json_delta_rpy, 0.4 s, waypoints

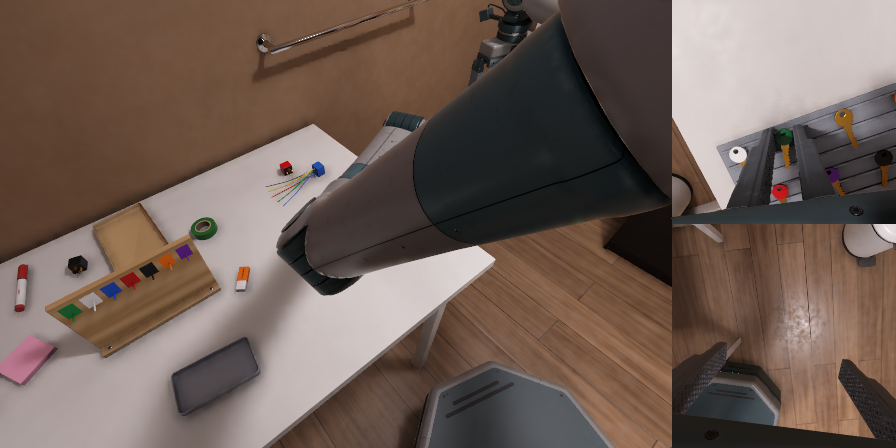R 689 -210 163, 0 0 -100, 0 -100 0, 128. L 531 151 18, 0 0 -100, -5 100 0, 22. Base. Camera 46 458 655, 64 -20 -74, -37 -93 -6

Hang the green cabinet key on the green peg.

{"right": {"position": {"x": 0.2, "y": 0.2, "z": 0.0}}, "left": {"position": {"x": -0.1, "y": -0.1, "z": 6.0}, "rotation": {"roll": 0.0, "pitch": 0.1, "yaw": 0.0}, "grip": 0.10}, "base": {"forward": 0.0, "left": 0.1, "turn_left": 0.0}}
